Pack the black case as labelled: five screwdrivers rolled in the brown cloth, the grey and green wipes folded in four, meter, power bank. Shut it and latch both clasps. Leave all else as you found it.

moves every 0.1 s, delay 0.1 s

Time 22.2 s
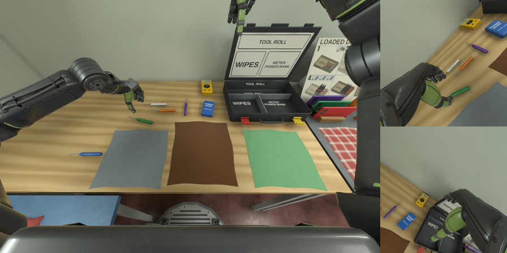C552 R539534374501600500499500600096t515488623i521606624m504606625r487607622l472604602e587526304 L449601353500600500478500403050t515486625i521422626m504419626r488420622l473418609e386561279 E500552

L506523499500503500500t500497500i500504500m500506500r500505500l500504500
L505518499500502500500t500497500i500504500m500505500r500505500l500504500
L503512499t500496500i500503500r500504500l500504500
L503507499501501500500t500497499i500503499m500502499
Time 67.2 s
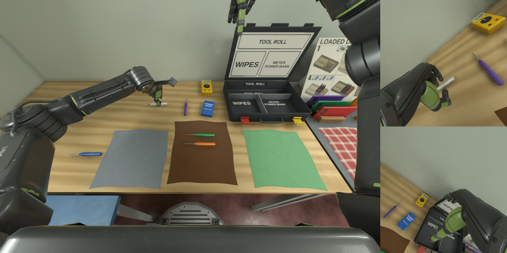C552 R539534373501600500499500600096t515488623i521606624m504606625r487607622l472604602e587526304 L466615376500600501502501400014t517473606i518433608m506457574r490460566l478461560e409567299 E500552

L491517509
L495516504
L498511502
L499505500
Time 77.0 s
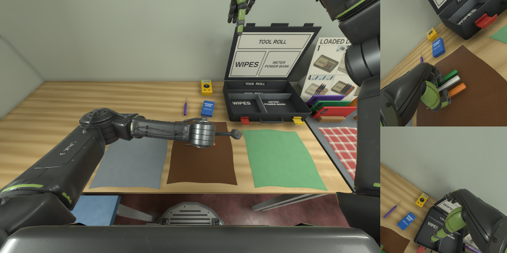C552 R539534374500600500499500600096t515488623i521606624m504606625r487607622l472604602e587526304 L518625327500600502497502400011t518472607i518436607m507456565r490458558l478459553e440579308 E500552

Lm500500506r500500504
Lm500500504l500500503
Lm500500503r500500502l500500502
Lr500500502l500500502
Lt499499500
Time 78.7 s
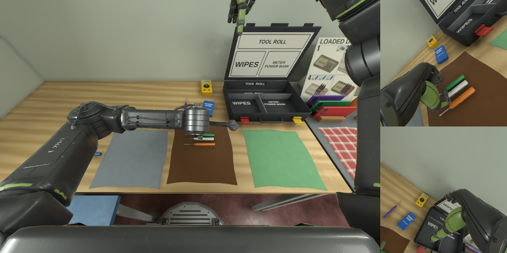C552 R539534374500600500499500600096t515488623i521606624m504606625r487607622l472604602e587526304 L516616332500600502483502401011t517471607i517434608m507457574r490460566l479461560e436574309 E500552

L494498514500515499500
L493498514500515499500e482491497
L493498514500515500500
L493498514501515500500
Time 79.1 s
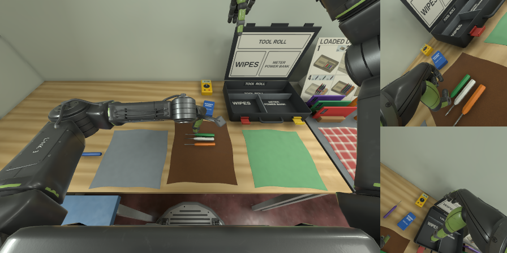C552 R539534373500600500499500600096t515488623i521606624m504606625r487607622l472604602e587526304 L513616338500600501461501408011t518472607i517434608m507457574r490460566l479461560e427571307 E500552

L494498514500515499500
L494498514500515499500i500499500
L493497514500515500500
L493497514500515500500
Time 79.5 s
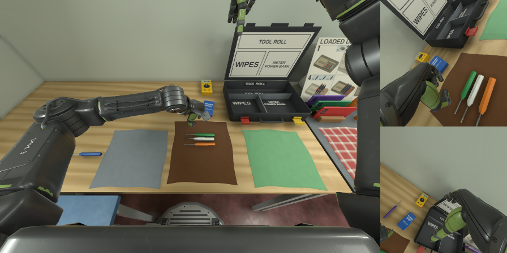C552 R539534373500600500499500600096t515488623i521606624m504606625r487607622l472604602e587526304 L511615344501600501441502420011t518472607i517434608m507457574r490460566l479461560e422568306 E500552

L494498514500515500500
L493498514501515500500t500501500
L493498514501515499500
L494498514500515499500
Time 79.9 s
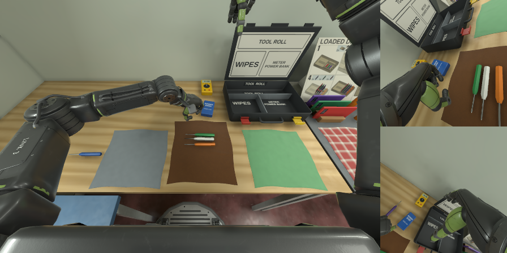C552 R539534373500600500499500600096t515488623i521606624m504606625r487607622l472604602e587526304 L508615351501600501424502435012t518472607i517433608m507457574r490460566l479461560e419566305 E500552

L494498514500515500500
L494497514501515500500e505497503
L494498514501515500500
L493498514501515500500
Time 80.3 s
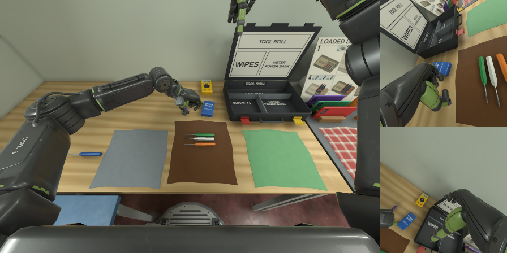C552 R539534373500600500499500600096t515488623i521606624m504606625r487607622l472604602e587526304 L505614358502600501411502454013t518473607i517433608m507457574r490460566l479461560e419565305 E500552

L493498514500515500500
L494498514500515500500i500499500
L494498514501515500500
L495499513501516500500
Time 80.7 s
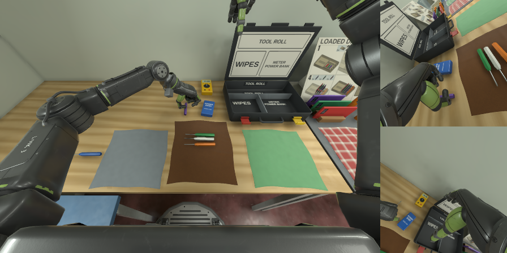C552 R539533373501600500499500600096t515488623i521606624m504606625r487607622l472604602e587525304 L502614365502600500403502475013t518473607i517433608m507457574r490460566l479461560e424567307 E500552

L495499512500516500500
L495501512500514500500t500501500
L494504512501512500500
L494509511501509500500
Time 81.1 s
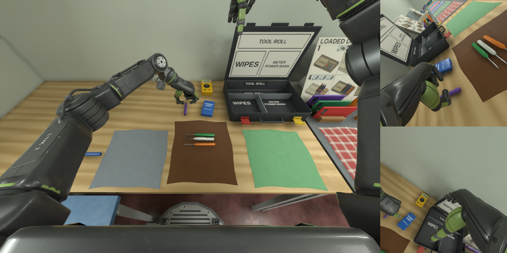C552 R539533373501600500499500600096t515488623i521606624m504606625r487607622l472604602e587525304 L500614371502600500400502497013t518473607i517433608m507457574r490460566l479461560e434567310 E500552

L495515510t499500500
L496517507t499500500
L497514504
L498508502
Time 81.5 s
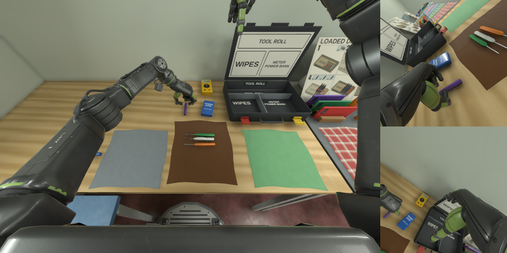C552 R539533373500600500499500600096t515488623i521606624m504606625r487607622l472604602e587525304 L498621375502600500400502503014t517473607i517433608m507457574r490460566l479461560e443568311 E500552

hold
hold
L500499498
hold
L499503499
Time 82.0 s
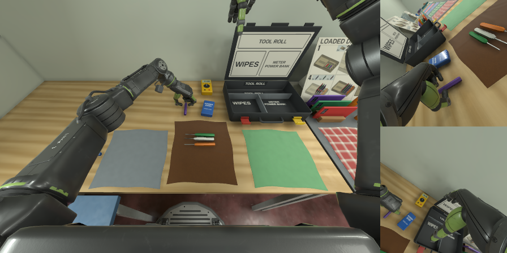C552 R539533373500600500499500600096t515488623i521606624m504606625r487607622l472604602e587525304 L498623375502600500400502503014t517473607i517433608m507457574r490460566l479461560e445569311 E500552

L499511499
L500514498
L500512498
L500507499
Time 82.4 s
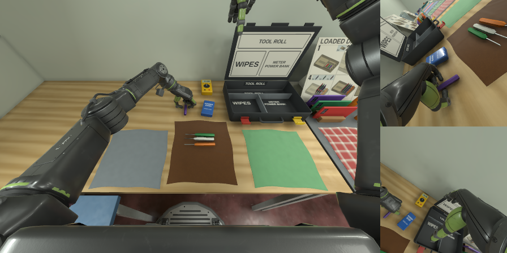C552 R539533373500600500499500600096t515488623i521606624m504606625r487607622l472604602e587525304 L498628376502600500400502503014t517473607i517433608m507457574r490460566l479461560e446571311 E500552

hold
hold
hold
Lt500495500i500505500
hold
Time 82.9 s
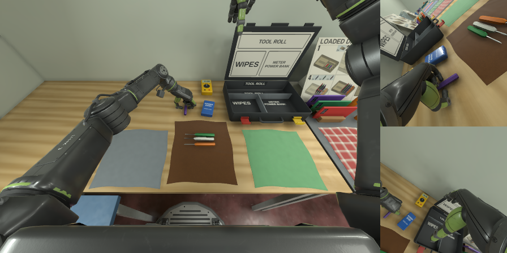C552 R539533373500600500499500600096t515488623i521606624m504606625r487607622l472604602e587526304 L498629376502600500400502503014t517473606i517433608m507457574r490460566l479461560e448571311 E500552

hold
Li501505500
hold
Lt500499500i500505500
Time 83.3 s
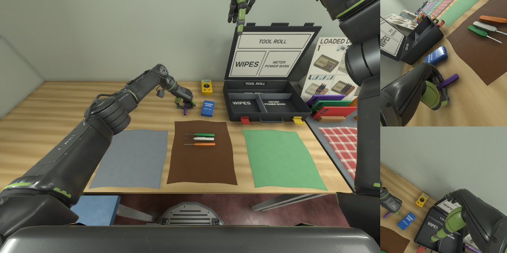C552 R539534373500600500499500600096t515488623i521606624m504606625r487607622l472604602e587526304 L498629376502600500400502503006t517468606i518439608m507457574r490460566l479461560e448571311 E500552

Li499500500
Li500501499m500500499r500500499l500500499
Lt501498499i501502499m500500497r500500497l500500497
hold
Lt501498499i501504499m500500497r500500497
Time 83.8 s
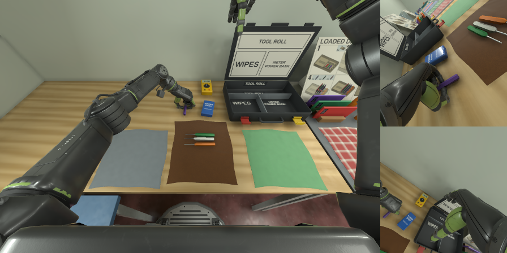C552 R539533373500600500499500600096t515488623i521606624m504606625r487607622l472604602e587526304 L498629376502600500400502503004t517468606i518440607m507457573r490460565l479461559e448571311 E500552

Li500504499m500500497r500500497l501499498
Lt500498500m500500497l501499498
Li500504499m500500497r500500497l501499498
Lt500498499m500500497r500499497l500500498
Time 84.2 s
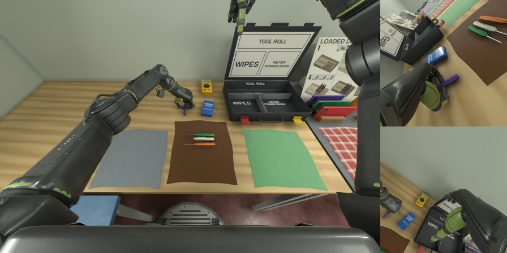C552 R539533373500600500499500600096t515488623i521606624m504606625r487607622l472604602e587526304 L498629376502600500400502503003t518467606i518441607m507457569r490460561l479460555e448571311 E500552

hold
Lm500499498l500500498
hold
Lm500499498r500499499l500499499
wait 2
L499496498
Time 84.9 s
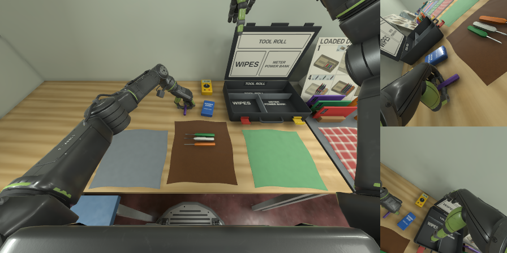C552 R539533373500600500499500600096t515488623i521606624m504606625r487607622l472604602e587526304 L498629376502600500400502503003t518467606i518441608m507456564r490459558l478459552e448571311 E500552

L499492498
L499489498
L499489498
L499489498
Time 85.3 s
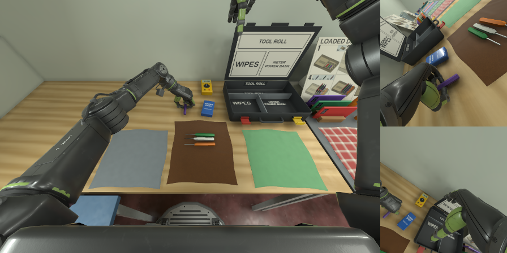C552 R539534373500600500499500600096t515488623i521606624m504606625r487607622l472604602e587525304 L498627376502600500400502503004t518467606i518441608m507456564r490458558l478459552e446570311 E500552

L499489498
L500490499
L500490499e501492501
L500489498
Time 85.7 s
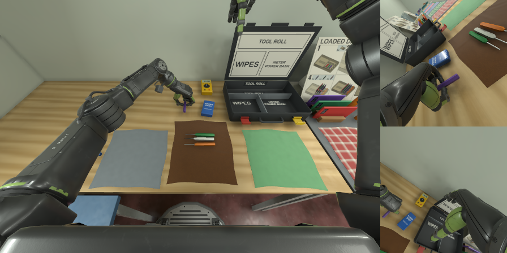C552 R539533373500600500499500600096t515488623i521606624m504606625r487607622l472604602e587525304 L498622376502600500400502503004t518467606i518441608m507456564r490458558l478459552e445569311 E500552

L499490498
L500494498
hold
hold
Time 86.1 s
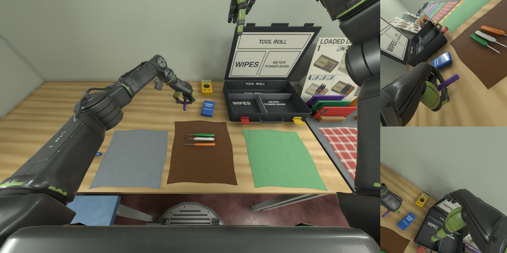C552 R539534373500600500499500600096t515488623i521606624m504606625r487607622l472604602e587526304 L498619376502600500400502503004t518467606i518441608m507456564r490458558l478459552e444567311 E500552

hold
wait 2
L500499497
hold
hold
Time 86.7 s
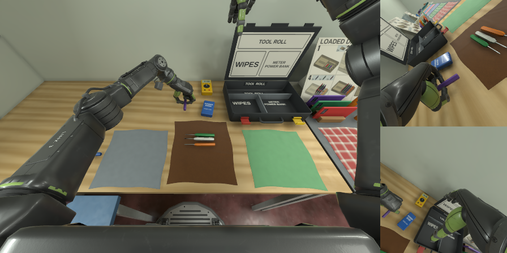C552 R539534373500600500499500600096t515488623i521606624m504606625r487607622l472604602e587526304 L498619375502600500400502503004t518467606i518441608m507456564r490458558l478459552e444567311 E500552

L499499498
hold
L499498498500499500500
L502494493500494500500t499498499i501505497r500499499
L504490487500488500500
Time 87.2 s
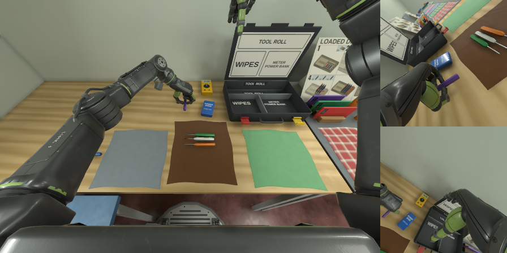C552 R539534373500600500499500600096t515488623i521606624m504606625r487607622l472604602e587526304 L498619375502600500400502502004t518467606i518441608m507456564r490458558l478459552e443567311 E500552

L504489483500485500500
L505489483500484500500
L506491483500485500500
L507493483500485500500e480492495
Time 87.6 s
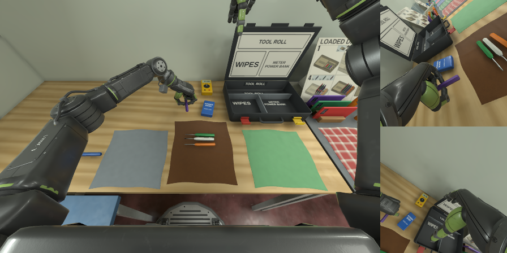C552 R539534373500600500499500600096t515488623i521606624m504606625r487607622l472604602e587526304 L500615369501600501402502482003t517467606i518442607m507456564r490458557l478459552e429568308 E500552

L506496483499485500500
L506497483499485500500
L506498483500485500500
L506499482500485500500
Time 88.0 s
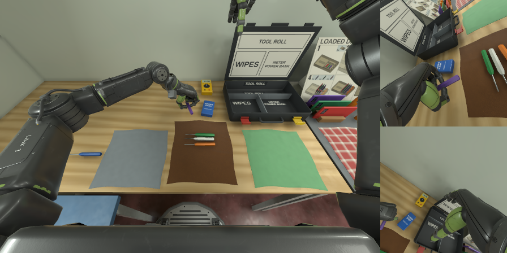C552 R539534373500600500499500600096t515488623i521606624m504606625r487607622l472604602e587526304 L503614362501600501408501460003t517467606i518442607m507456564r490458557l478459552e421564306 E500552

L506499482499485499500i501503499
L506499482499484500500
L507500482500484500500
L507499482500485500500
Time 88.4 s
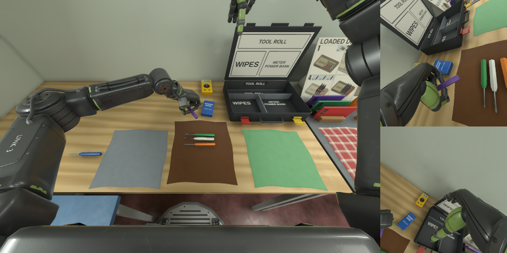C552 R539534373500600500499500600096t515488623i521606624m504606625r487607622l472604602e587526304 L506614355501600501420501440004t517467607i519441607m507456564r490458557l478459552e418562305 E500552

L506499482499485500500
L507500482500485500500
L507500482500485500500
L506499482499485500500
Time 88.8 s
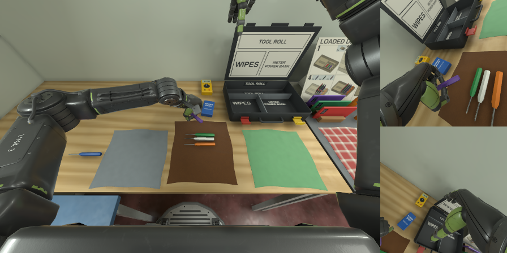C552 R539534373500600500499500600096t515488623i521606624m504606625r487607622l472604602e587526304 L509614347501600502436502423003t517467607i519441607m507456564r490458557l478459552e419563306 E500552

L506499482500485500500
L507500482500485500500
L507500482500484500500
L506499482500484500500e518502505
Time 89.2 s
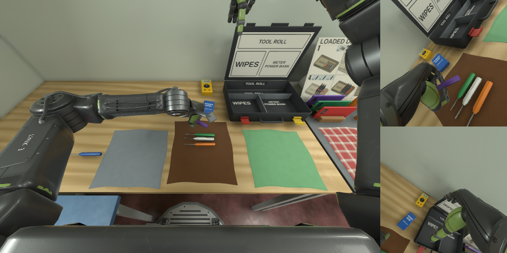C552 R539534373500600500499500600096t515488623i521606624m504606625r487607622l472604602e587526304 L512614340501600502455502411003t517467606i519441607m507456564r490458557l478459552e423565307 E500552

L506499482500485501500e520499506
L506499483500485501500
L506501484500485500500
L506502484499486500500
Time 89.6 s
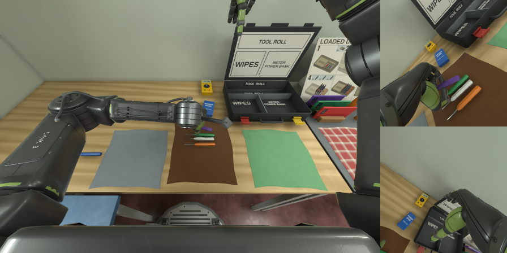C552 R539534373500600500499500600096t515488623i521606624m504606625r487607622l472604602e587526304 L514614333500600502478502403003t517467606i519441607m507456564r490458557l478459552e432566310 E500552

L505505484499488500500
L505509486500490500500
L504515489500494501500
L502519493t501497498i500503500
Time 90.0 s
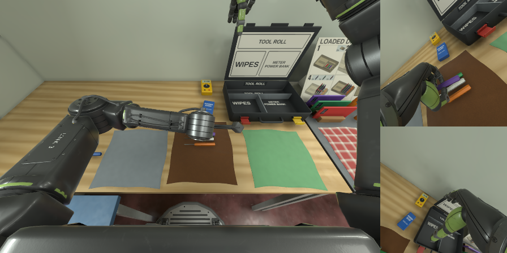C552 R539534373500600500499500600096t515488623i521606624m504606625r487607622l472604602e587526304 L517616326501600502496502400003t517467606i519441607m507456564r490458557l478459552e440570310 E500552

L501517496
L500512497
L500506498
Lt500496498i501505498
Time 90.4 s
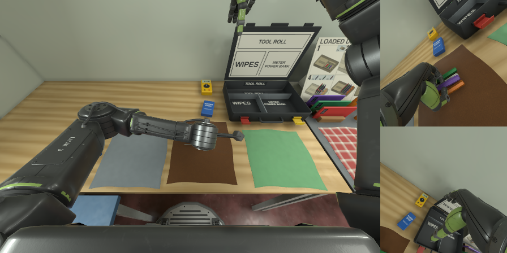C552 R539534374500600500499500600096t515488623i521606624m504606625r487607622l472604602e587526304 L518624324500600502498502400003t517466606i519441608m507456564r490458557l478459552e442574310 E500552

hold
hold
hold
hold
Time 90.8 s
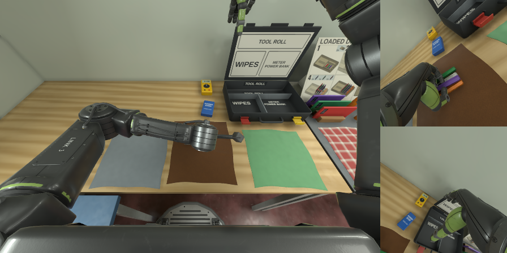C552 R539534374500600500499500600096t515488623i521606624m504606625r487607622l472604602e587526304 L518625324500600502498502400003t517466606i519442608m507456564r490458557l478459552e442575309 E500552

L499498501
hold
L499499500
hold
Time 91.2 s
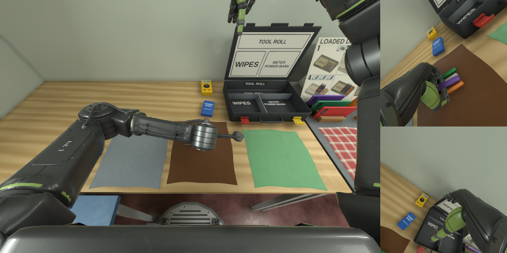C552 R539534374500600500499500600096t515488623i521606624m504606625r487607622l472604602e587526304 L518624325500600502498502400003t517466606i519442608m507456564r490458557l478459552e442574309 E500552

hold
L499500499500497499500
L499500499500494499500
hold
hold
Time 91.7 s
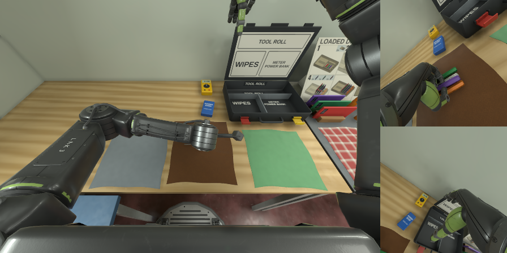C552 R539534374500600500499500600096t515488623i521606624m504606625r487607622l472604602e587526304 L518625325500600501503501400003t517466606i519442608m507456564r490458557l478459552e442575309 E500552

hold
Lt500498499i500502499
Lt500499500i500501500
Lt500502500i500498500
Lt500505501i500496499
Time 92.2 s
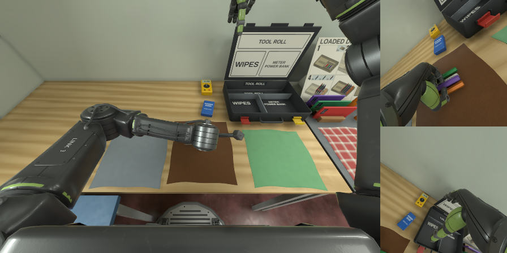C552 R539534374500600500499500600096t515488623i521606624m504606625r487607622l472604602e587526304 L518625325500600502503502400003t517466606i519441609m507456564r490458557l478459552e443575309 E500552

Lt500507501i499493499m500501503r500501502l500500502
Lt500504500m500501506l500501504
Lm500501507r500502506
Lt500499499m500500506l501502505
